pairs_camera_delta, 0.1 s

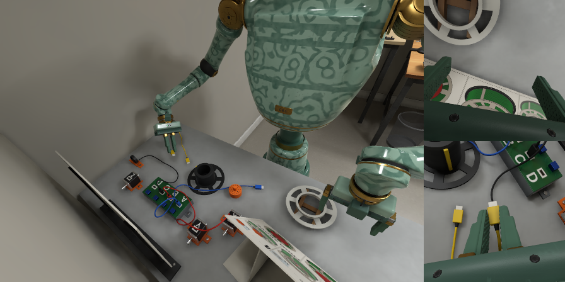R -178 39 885, 20 98 -2, -84 16 -52, 15. L 353 200 523, 13 72 68, 79 34 -51, 110. Base. Camera 697, -13 -72 -68

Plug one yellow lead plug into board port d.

R: position x=-10 y=-10 z=-22 rotation rx=-1.4 ry=-14.5 rz=+3.8 grip=-15 | L: position x=+0 y=+0 z=+0 | base forward=+0 left=+0 turn_left=+0.0
